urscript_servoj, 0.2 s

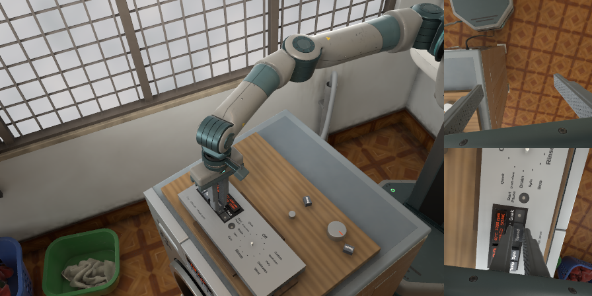R joints 99 20 -104 37 -78 86 -69, 837 -293 87, 7 0 -100, 99 -9 7, 17. L joints 120 49 -90 110 -64 104 -116, 509 262 268, 0 0 -100, 0 100 0, 128. Torso joints 711. Camera 1179 242 1049, -37 -53 -76, -76 64 -8
servoj([1.7243, 0.3457, -1.8129, 0.6382, -1.3538, 1.4995, -1.2059]) # right
rq_move(221) # right
servoj([2.0871, 0.8502, -1.5729, 1.9180, -1.1123, 1.8086, -2.0171]) # left
rq_move(0) # left
set_torso([0.711])

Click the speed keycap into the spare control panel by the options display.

servoj([1.7130, 0.3411, -1.8130, 0.6311, -1.3558, 1.4904, -1.2081]) # right
rq_move(255) # right
